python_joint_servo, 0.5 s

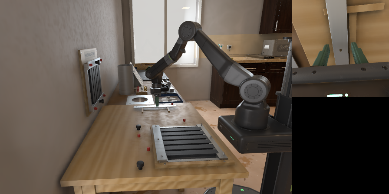R joints 39 57 68 0 54 142, 489 -426 38, 0 0 -100, 1 100 0, 50. Torso joints 459. Base. Camera 591 824 464, -2 -96 -29, -100 3 -3
arm.servo_j([0.673, 1.003, 1.190, 0.001, 0.947, 2.474])
arm.gripper.move(0.050)
torso.move(0.459)
base.move(0.000, 0.000, 0.000)

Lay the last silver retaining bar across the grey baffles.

arm.servo_j([0.674, 1.024, 1.193, 0.001, 0.925, 2.473])
arm.gripper.move(0.010)
